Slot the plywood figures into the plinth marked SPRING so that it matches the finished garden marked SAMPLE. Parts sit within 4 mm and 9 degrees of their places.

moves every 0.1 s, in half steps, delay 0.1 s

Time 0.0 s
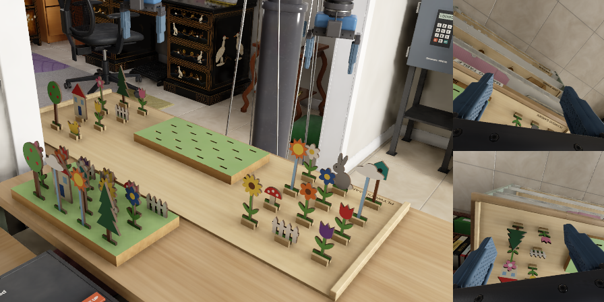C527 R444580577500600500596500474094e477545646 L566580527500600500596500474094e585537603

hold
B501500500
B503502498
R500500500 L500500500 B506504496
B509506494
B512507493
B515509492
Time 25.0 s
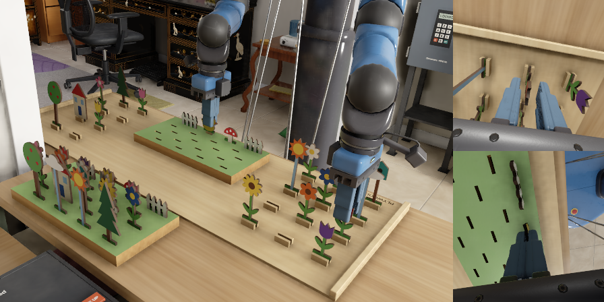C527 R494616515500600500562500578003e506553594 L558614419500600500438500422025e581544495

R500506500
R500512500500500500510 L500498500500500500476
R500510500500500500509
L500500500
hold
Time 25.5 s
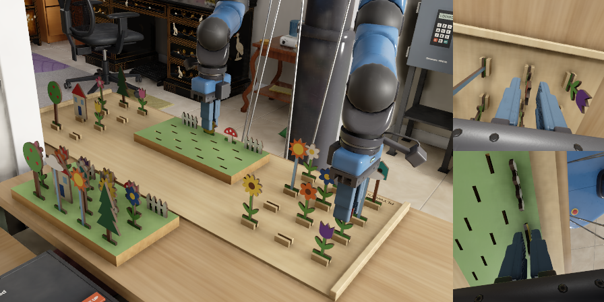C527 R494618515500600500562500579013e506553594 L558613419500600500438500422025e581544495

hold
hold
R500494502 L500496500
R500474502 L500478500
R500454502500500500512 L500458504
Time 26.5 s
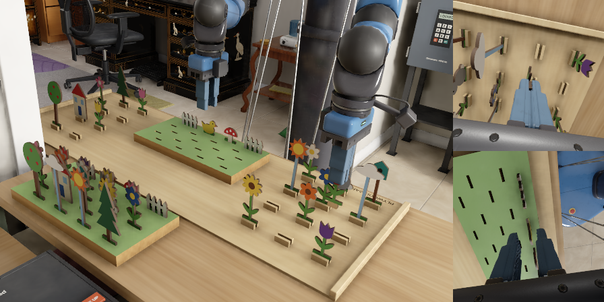C527 R492604518500600500562500579024e506553596 L553600430500600500438500422003e581548503

R470472524 L437470580
R466478528 L431476580
R462482532 L427480579
R458486532 L425486581
R456488534 L425490581
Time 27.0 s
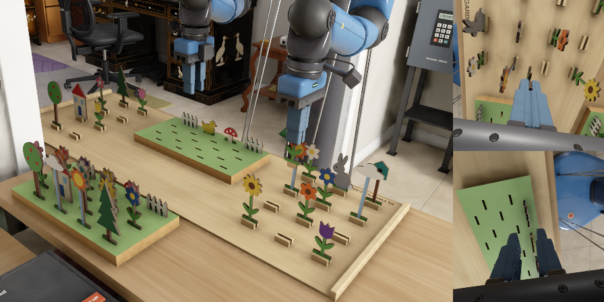C527 R482597525500600500562500578024e507553599 L535593451500600500438500422003e580551515

R456492536 L425496581
R454496538 L425498581
R454500538 L425502581
R454502538 L425504581
R452504538 L427506583
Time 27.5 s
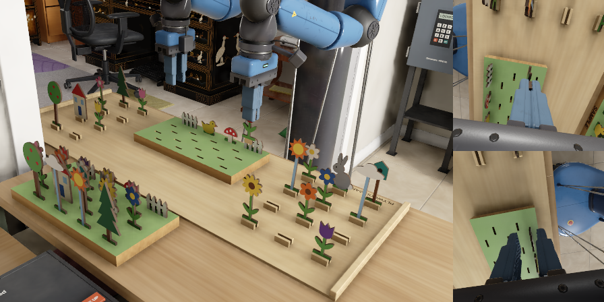C527 R470596536500600500562500579024e509553603 L514592474500600500438500422003e577551520

R452506536 L427508583
R454508536 L427512583
R458510536 L429512583
R460510534 L429514583
R460512532 L431516582
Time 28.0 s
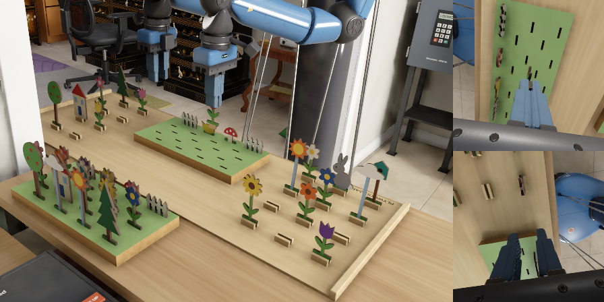C527 R457598546500600500562500579024e511553603 L495595496500600500438500422003e570550523

R464514528 L431518582
R468514526 L433520578
R472512522 L439520572
R476514518 L444520566
R482514514 L456522554
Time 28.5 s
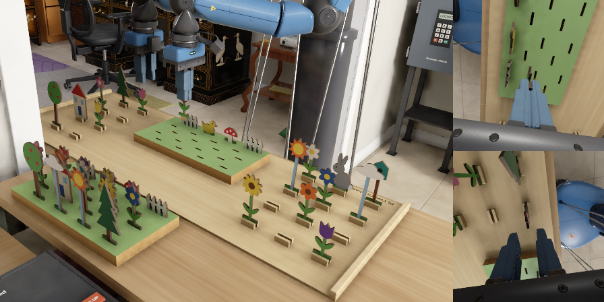C527 R448602553500600500562500579024e511553601 L477600518500600500438500422003e557546527

R488514512 L468522540
R494514506 L482522520
R498512502 L494520506
L500512500
hold
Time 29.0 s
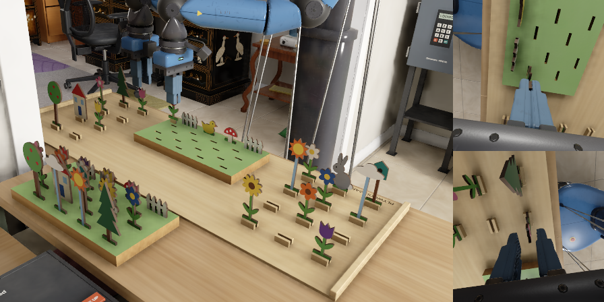C527 R446606555500600500562500579024e511553601 L471606525500600500438500422003e550543530

hold
R500500500
R500504500
R500520500 L502504500
R502534500 L502508500
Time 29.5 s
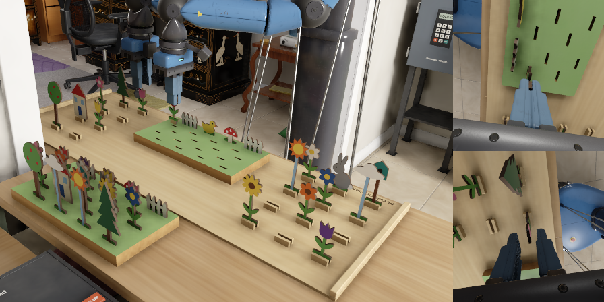C527 R446607555500600500562500579024e511553601 L471607525500600500438500422003e550543530

R502534500 L500510500
R500526500 L500510500
R500514500 L500508500
hold
hold
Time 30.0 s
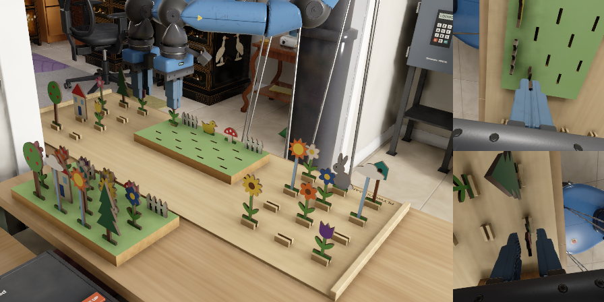C527 R446614555500600500562500579024e511553601 L471609525500600500438500422003e550543530

hold
hold
L500506500
R500500500500500500476 L500512500500500500510
L500508500500500500509
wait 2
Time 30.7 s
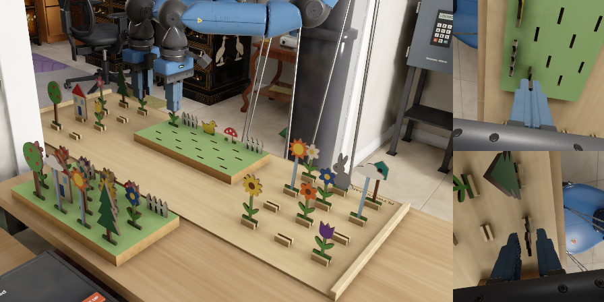C527 R446614555500600500562500579024e511553601 L471611525500600500438500422010e550543530

R500498500
hold
R500496500 L502496500
R500478500 L502474500
R502460500 L502452498500500500513
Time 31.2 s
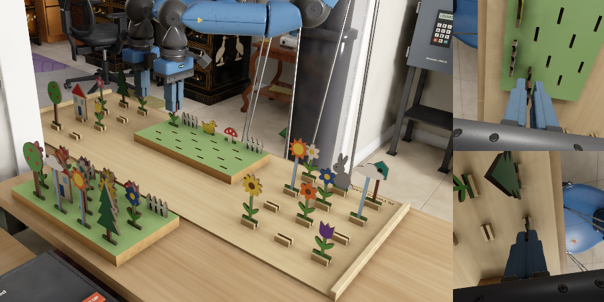C527 R446613555500600500562500579003e511553601 L471611525500600500438500422012e550543530

R508454494 L510450482
R516458488 L524458464
R524464480 L538466444
R532468472 L547474428
R538472466 L553480416
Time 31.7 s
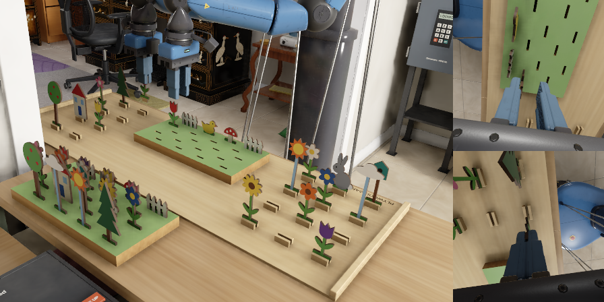C527 R449602553500600500562500578003e511553601 L476599518500600500438500422025e555545527

R542476464 L557486410
R548478460 L559492410
R552482456 L559494410
R556486450 L559498408
R558490448 L559502408
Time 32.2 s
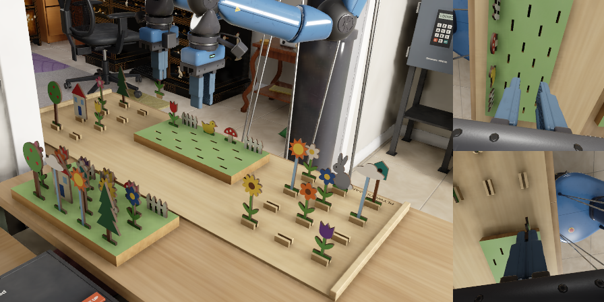C527 R461596542500600501562500578003e510553603 L491595493500600501438500422025e565548522

R560492444 L559502408
R562496444 L559504410
R562500442 L559506410
R562500440 L559506408
R562502442 L557506408
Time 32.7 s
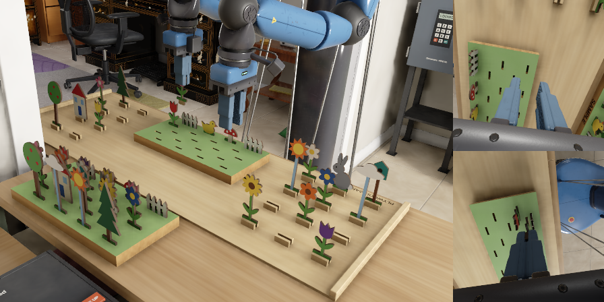C527 R478594526499600501562500579003e506553598 L508596468500600501438501422025e571549516

R562506442 L557508410
R560508442 L557508408
R558510444 L557508408
R554512446 L557508408
R552512448 L557510408
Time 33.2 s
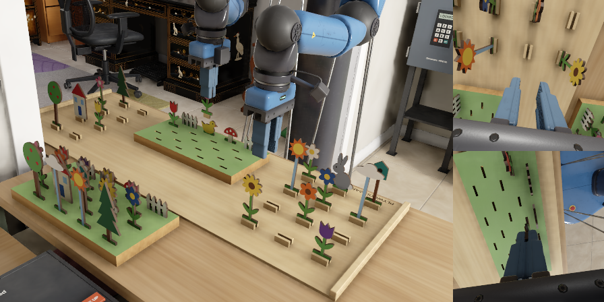C527 R494596510500600501562500578003e505553588 L524598442500600501438501422025e572547505

R548514452 L555510408
R542516458 L553512408
R536516464 L551512410
R530518468 L549512416
R524520476 L541512428
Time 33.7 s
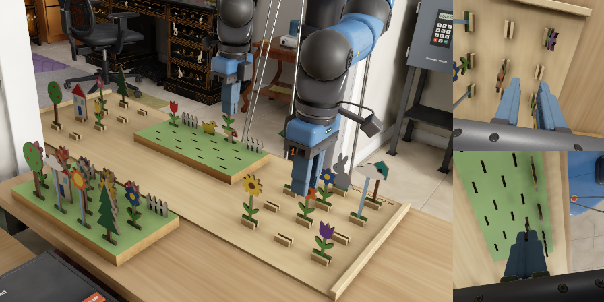C527 R507600498500600501562500578003e506551577 L539602417500600501438501422025e572540489

R518520482 L532514444
R510520492 L518512470
R502518500 L504510492
R498512502 L498506502
hold
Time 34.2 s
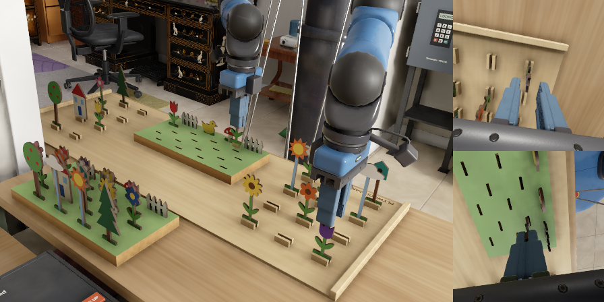C527 R511606493500600501562500579003e507550573 L547606404500600501438500422025e573533478

hold
hold
R502502500 L502520500
R502506502 L502536500
R502510502 L500534500
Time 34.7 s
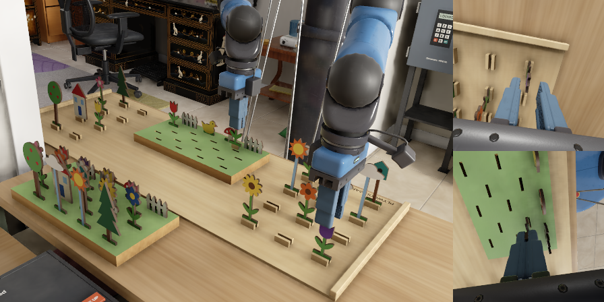C527 R511607493500600500562500579003e507550573 L546608404500600500438500422025e573533478

R500512500 L498524500
R500508500 L500514502
hold
hold
hold
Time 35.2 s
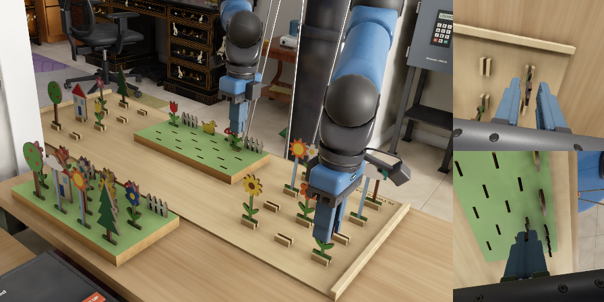C527 R511609494500600500562500579003e507550573 L547614404500600500438500422025e572531476

hold
R500506500
R500512500500500500510 L500498500500500500475
R500508500500500500509
hold
R500500502
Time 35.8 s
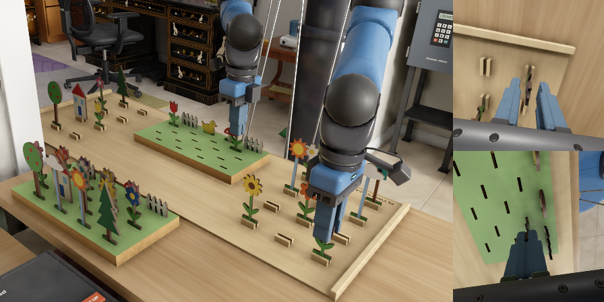C527 R511611494500600501562500579003e507550573 L547613404500600500438500422025e572531476

hold
hold
R500496500 L500496500
R500474500 L500478500
R498452500500500500513 L498460504
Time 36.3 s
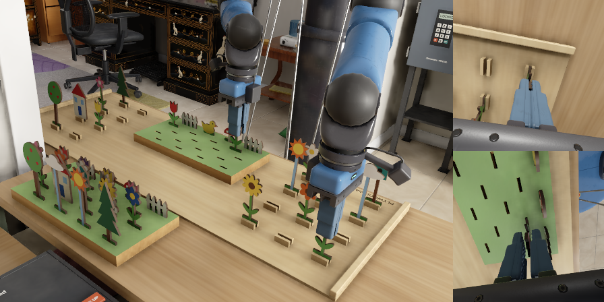C527 R511611494500600501562500579012e507550573 L547613404500600500438500422003e572531476

R488448504 L488456520
R478454510 L478460540
R466462514 L468464558
R454468518 L459468572
R444474522 L451476584
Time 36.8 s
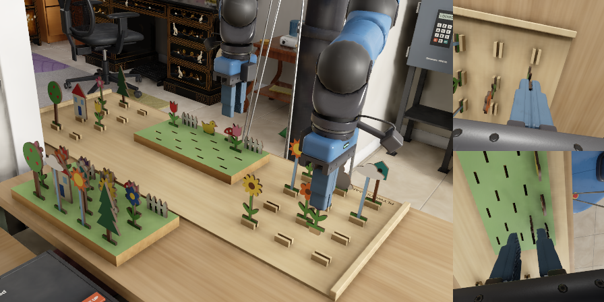C527 R506598495500600500562500579025e506550574 L542602412500600500438500422003e573538486

R436478524 L449480592
R428484525 L447484594
R422490529 L445488594
R418494531 L447492594
R414498531 L447494596
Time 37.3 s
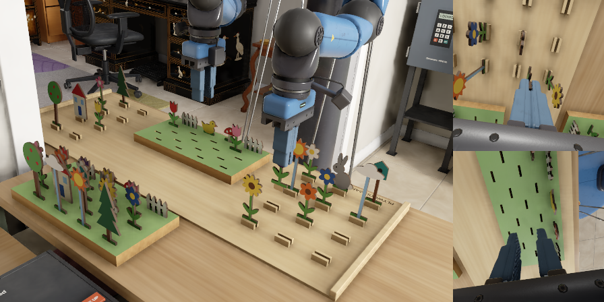C527 R488593502500600500562499579025e502551578 L528597437500600500438500422003e572546503

R412500533 L445498596
R408504533 L445500596
R408508533 L447502594
R408510533 L447502594
R410512533 L447504596
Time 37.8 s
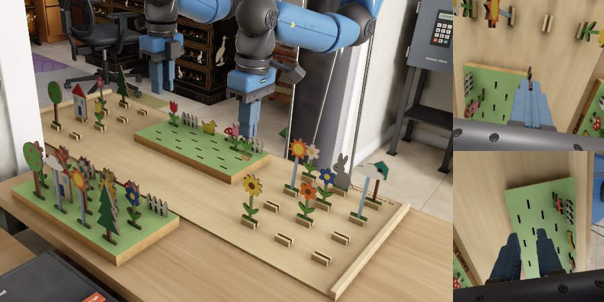C527 R463594511501600500562499579025e498551581 L513596463500600500438500422003e573549515

R412514531 L447506596
R416516531 L447508594
R422518529 L447510594
R428518527 L447512592
R434518524 L447514590
